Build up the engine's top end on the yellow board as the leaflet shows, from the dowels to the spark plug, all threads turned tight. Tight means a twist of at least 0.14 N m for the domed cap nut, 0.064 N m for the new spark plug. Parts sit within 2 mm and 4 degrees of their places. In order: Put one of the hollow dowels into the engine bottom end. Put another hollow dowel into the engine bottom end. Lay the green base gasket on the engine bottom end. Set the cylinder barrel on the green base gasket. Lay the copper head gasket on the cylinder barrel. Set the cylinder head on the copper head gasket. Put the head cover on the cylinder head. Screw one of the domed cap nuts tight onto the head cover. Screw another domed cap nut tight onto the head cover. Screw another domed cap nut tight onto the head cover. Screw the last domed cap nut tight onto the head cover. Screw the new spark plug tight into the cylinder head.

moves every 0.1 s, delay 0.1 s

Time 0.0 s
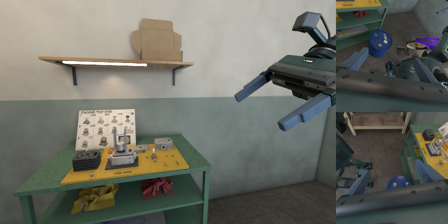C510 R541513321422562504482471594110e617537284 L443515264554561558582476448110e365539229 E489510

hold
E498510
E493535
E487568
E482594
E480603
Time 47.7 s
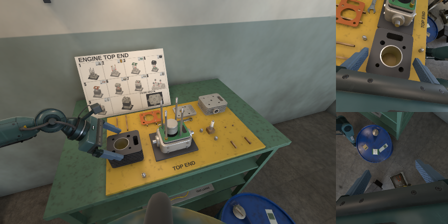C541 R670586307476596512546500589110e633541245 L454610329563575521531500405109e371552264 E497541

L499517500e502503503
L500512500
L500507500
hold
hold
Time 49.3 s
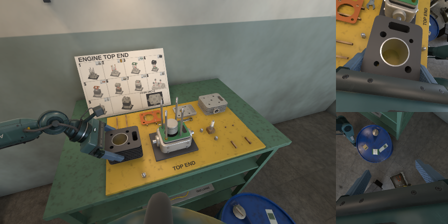C541 R670586307476596512546500589110e633541245 L454610329562576520531499405102e372551265 E497541

L507442503
L511442504
L515445504
L518447505e507483515
L522449506e510480517
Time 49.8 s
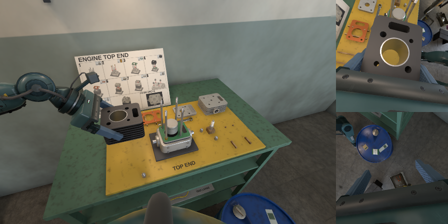C541 R670586307476596512546500589110e633541245 L460583331562576520531500405102e372544266 E497541

L526452507501500499500
L530456508
L536460510
L541469511
L545479513
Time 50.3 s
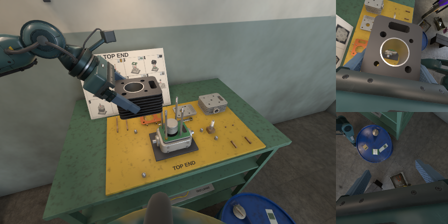C541 R670586307476596512546500589110e633541245 L476561335562576520531500405102e381534279 E497541

L545491513
L543503513
L536509510e526500520
L525510507e518501513
L513506504e509501506
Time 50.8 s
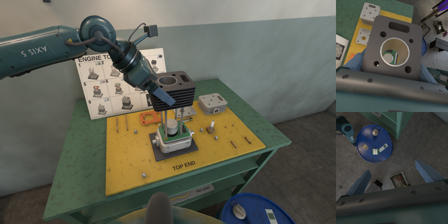C541 R670587307476596512546501589110e632541245 L498562342562576520531500405102e399530296 E497541

L504502502
hold
hold
hold
hold
L499500499501500498500
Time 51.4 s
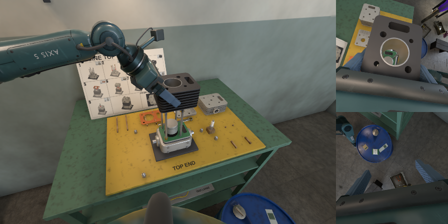C541 R670586307476596512546500589110e633541245 L500563343562576520531500405102e401530296 E497541

L498503499501500497500
L498505499
L499503499
L500502499
L500501499
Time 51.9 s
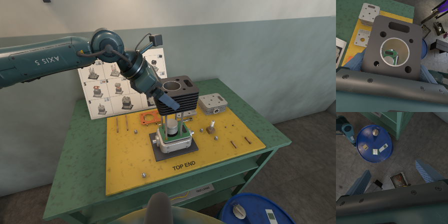C541 R670586307476596512546500589110e633541245 L499566343564574520531500405102e400532296 E497541

hold
hold
L499496499501500498500
hold
hold
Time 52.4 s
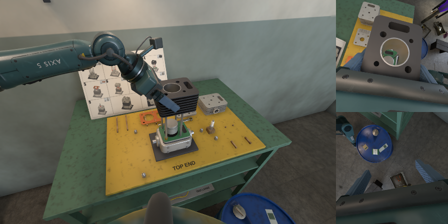C541 R670586307475596512546501589110e633541245 L500568343564574520531500405102e399533296 E497541

hold
hold
hold
L500495499
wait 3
L499507499
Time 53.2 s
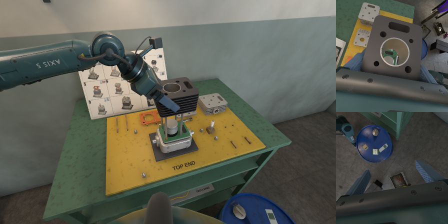C541 R670586307475596512546501589110e633541245 L500568343564574521531500405102e399533296 E497541

L499518499
L499527499
L499526499
L499527499
L499527499
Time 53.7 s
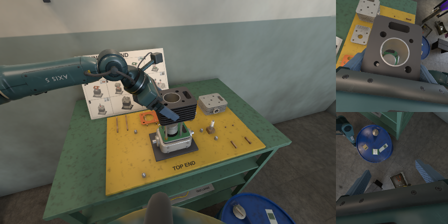C541 R670586307476596512546501589110e633541245 L500579343564574521531500405102e399538296 E497541

L500527499
L500526498e502509501
L499522499e501508500
L499517499
L499511499
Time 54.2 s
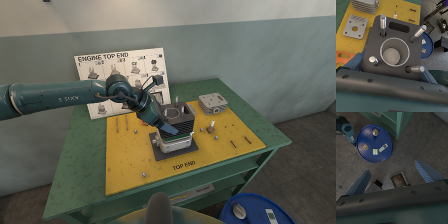C541 R670586307475596512546501589110e633541245 L499594343564574521531500405102e399545296 E497541

L500508498
L500505499
L500503499
L499501499
L500500499500500500510
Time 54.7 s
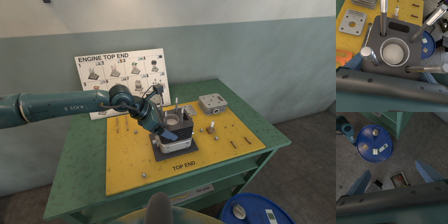C541 R670586307476596512546501589110e633541245 L499601343564574521531500405102e400548296 E497541

hold
hold
hold
hold
hold
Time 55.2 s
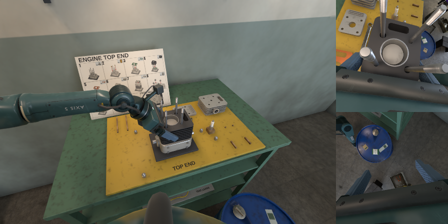C541 R670586307476596512546500589110e633541245 L500601343564574521531500405110e400548297 E497541

L500501500
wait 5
L500501500
hold
hold
hold
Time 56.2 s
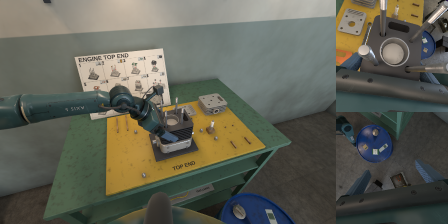C541 R670586307476596512546500589110e633541245 L500601343564574521531500405110e400549297 E497541

L492491498
L484481495
L479474494
L478474494500500500488
L476473500
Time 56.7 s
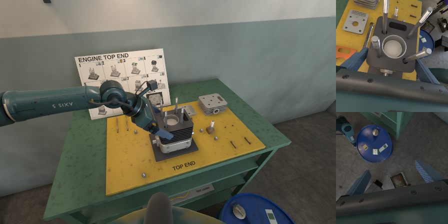C541 R670586307475596512546500589110e633541245 L494595341564574521531500405110e395546293 E497541

L475474508
L476481523
L479490538499501501500
L483500546
L486508547500500501500
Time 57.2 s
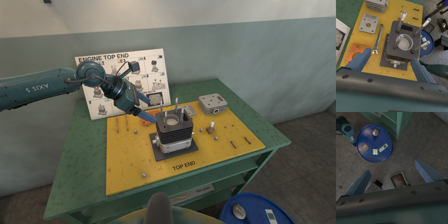C541 R670586307476596512546500589110e633541245 L482584349564574520531500405098e390543290 E497541

L488517546500499501500
L490523543
L492532538500500501500
L493538531
L495542522500500501500
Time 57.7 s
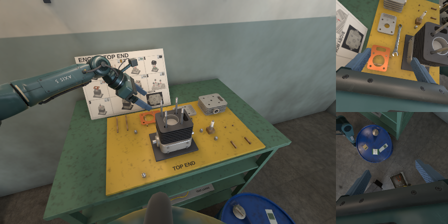C541 R670586307476596512546500589110e633541245 L475593372563575519530499405098e402550298 E497541

L497542515
L499534508
L500524504501499501500
L500512501
hold
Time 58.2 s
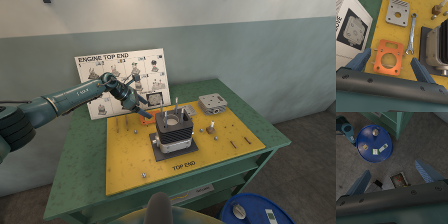C541 R670586307476596512546500589110e633541245 L474612380562576519530500405098e411559301 E497541

hold
hold
L499509500
L499517501499500501500
L500519500
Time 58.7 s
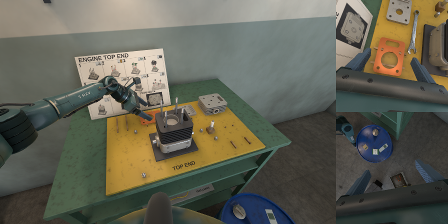C541 R670586307475596512546500589110e633541245 L473616380561576520531500405098e411560301 E497541

L501515500
L500513500
L500510501
L500506500
hold
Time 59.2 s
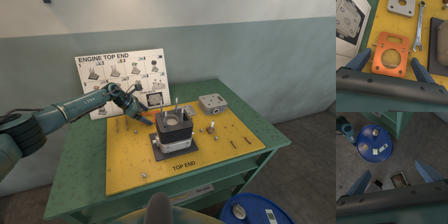C541 R670586307476596512546500589110e633541245 L473623380561577519531499405098e415564301 E497541

hold
L500500500500500500474
hold
hold
hold
hold
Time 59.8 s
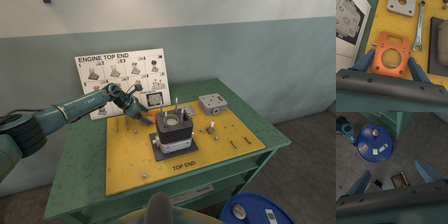C541 R670586307476596512546500589110e633541245 L473623380561577519531500405081e415564301 E497541

hold
L500498500
L500491500
L500482500
L500470499e489482500
L501460498e487476500
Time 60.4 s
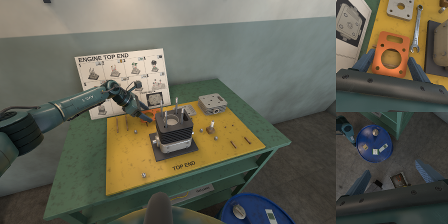C541 R670586307476596512546500589110e633541245 L473618380561577519531500405081e413562301 E497541

L503451496
L505447494
L507446491
L509447487
L512449483
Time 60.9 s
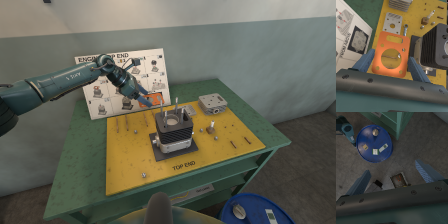C541 R670586307475596512546500589110e633541245 L476591376561577519531500405081e407549301 E497541

L516452478
L521457473
L524462468
L527472463
L530481459e495482495
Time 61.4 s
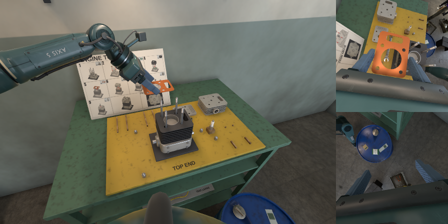C541 R670586307475596512546500589110e633541245 L486568363561577520531500405081e403536298 E497541

L531494459e500485498
L529505462
L521514472
L513515483
L505511492
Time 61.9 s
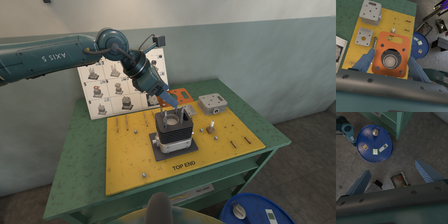C541 R670586307475596512546500589110e633541245 L500569345561577519531500405081e402530297 E497541

hold
L500500500
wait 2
L500502501
L500504501
L500506501500501499500
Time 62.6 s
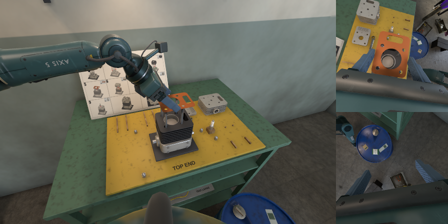C541 R670586307476596512546500589110e633541245 L501571344561577519531499405081e402531298 E497541

L500505501
L500505500
L500504500
L500503500
hold
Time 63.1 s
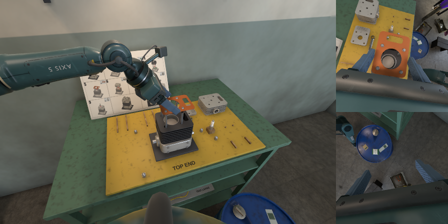C541 R670586307475596512546500589110e633541245 L501574344562576519530499405081e402533298 E497541

hold
L500510500
L500521500
L500527500
L500526500
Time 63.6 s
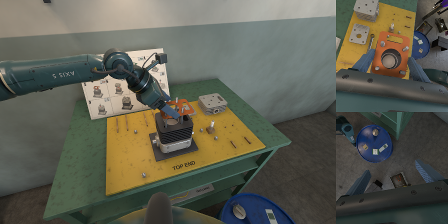C541 R670586307476596512546500589110e633541245 L501579344562576519530499405081e402535298 E497541

L500522500
L500517500
L500512500
L500508500
L500504500
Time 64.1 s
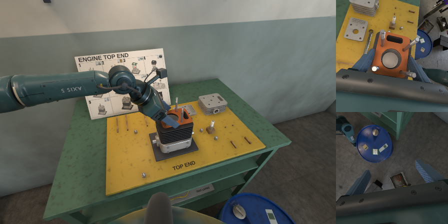C541 R670586307476596512546500589110e633541245 L501589344562576519530499405081e402541298 E497541

L500502500500500501517
hold
hold
hold
hold
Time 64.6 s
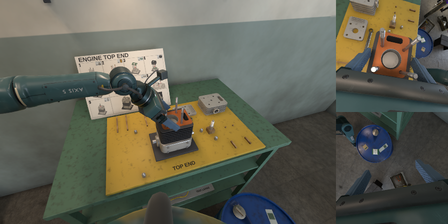C541 R670586307476596512546500589110e633541245 L501590344561577519530499405098e402541299 E497541

hold
L492490498
L483480496500500499460
L476472494500500499460
L471472492499500500460e477486483
L463477491499500501460
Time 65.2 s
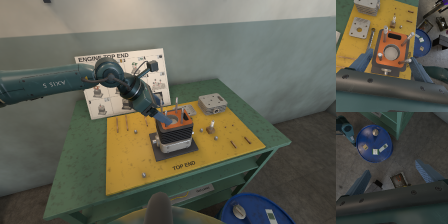C541 R670586307475596512546500589110e633541245 L494581342562576519530499405084e397538295 E497541

L455484490500499500461
L452493491500496500500
L454500492500492500500
L462504495500487499500
L468506496500483499500
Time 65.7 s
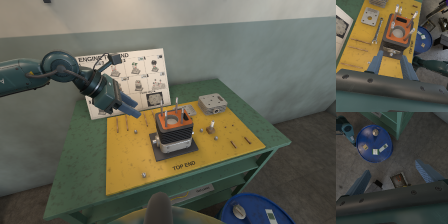C541 R670586307475596512546500589110e633541245 L471576337560576524538499408040e381536280 E497541

L470507497500482500500
L471507498500482500500
L471508498500482499500
L472509497501482499500
L472511497501481500500
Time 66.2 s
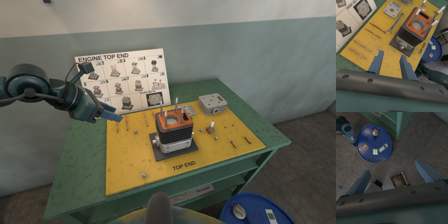C541 R670586307475596512546500589110e633541245 L455580335550575543566499425040e371538265 E497541

L473513497501481500500e492501479
L475515498500482500500
L479516498500484500500
L485515499500487500500
L490512499501490500500
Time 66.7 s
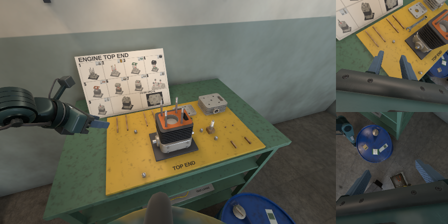C541 R670586307475596512546500589110e633541245 L442587334534575557586499449040e367540255 E497541

L495506500
L498502500500498500500
hold
hold
B500500501
B500500506
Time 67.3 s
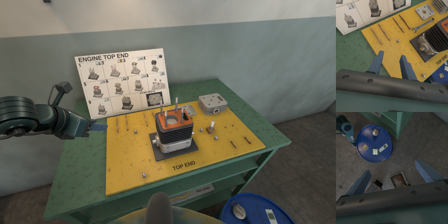C541 R670586307476596512546500589110e633541245 L440589334530574560590499456040e367541254 E497541

B500500516
L500500500 B500500528
B500500540
B500500550
B501500559
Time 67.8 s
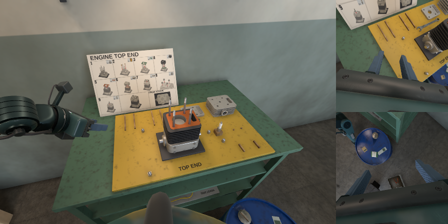C541 R670586307475596512546500589110e633541245 L440589334530574560590500456040e367541254 E497541

B501500566
B501501572
B500501578
B500500580
B500500580
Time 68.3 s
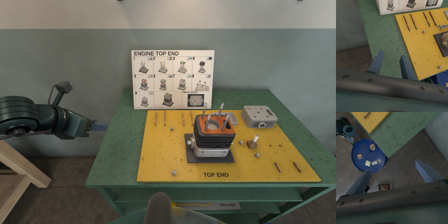C541 R670586307475596512546501589110e633541245 L440589334530574560590500455040e367541253 E497541

B501500579
B501500577
B501500572
B500501566
B500501557
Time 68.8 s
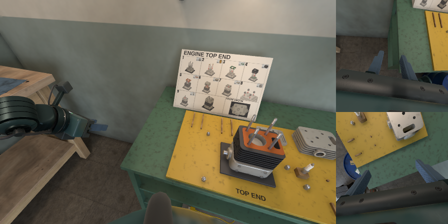C541 R670586307475596512546501589110e633541245 L440589334530574560590499455040e367541253 E497541

B500500548
B500500538
B500500527
B500500515
hold
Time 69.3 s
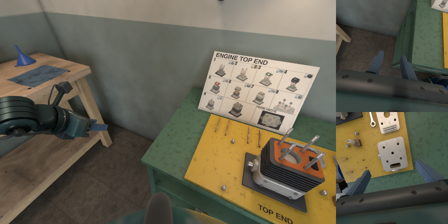C541 R670586307476596512546501589110e633541245 L440589334530574560590499455040e367541254 E497541

hold
hold
hold
E499500
E486500
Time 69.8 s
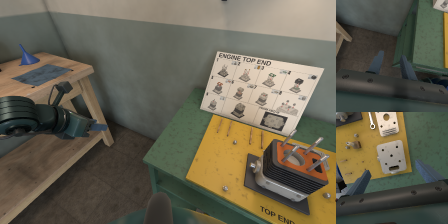C541 R670586307476596512546500589110e633541245 L440589334530574560590500456040e367541254 E497541

E459500
E425500
E393500
E370500
E359500
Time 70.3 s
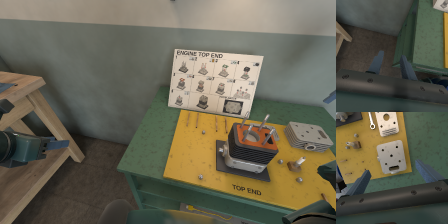C541 R637586357473596504516500599110e621541286 L411589310510574566599500486040e366541211 E479541

E362500
E378500
E407500
E443500
hold
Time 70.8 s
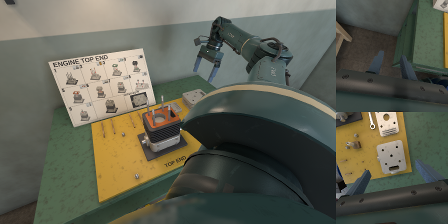C541 R528586415476596486451500587110e558541350 L379589238466574558586500551040e406541132 E440541

hold
hold
hold
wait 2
R501512500
R501526499
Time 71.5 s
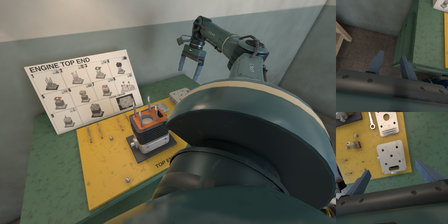C541 R521586416477596485448500585110e554541352 L379589233464574557584500554040e409541129 E438541

R502536499
R501539500
R500533500
R500523500
R500511500
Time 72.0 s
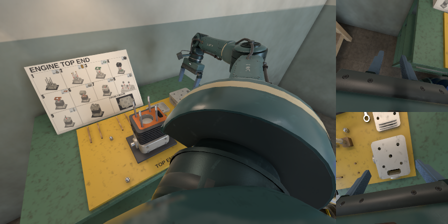C541 R521604416477596485448501585110e554542352 L379589233464574557584500554040e409541129 E438541

R500504500
hold
hold
R501508499500501500500
R502517499
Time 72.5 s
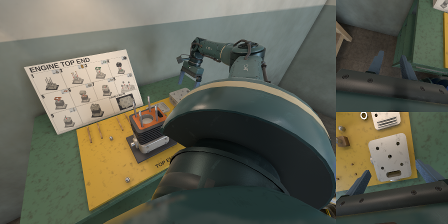C541 R521606416477596485448500585110e554542352 L379589233464574557584500554040e409541129 E438541

R502523499
R501524500
R500522500
R499520500
R500515500
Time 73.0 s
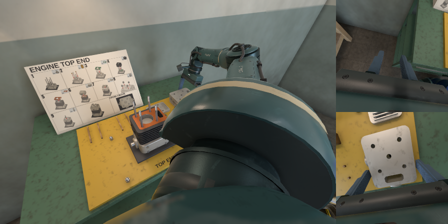C541 R522617416476596485449501586110e552544353 L379589233464574557584500554040e409541129 E438541

R500511501
R500506500
R500502500
hold
hold
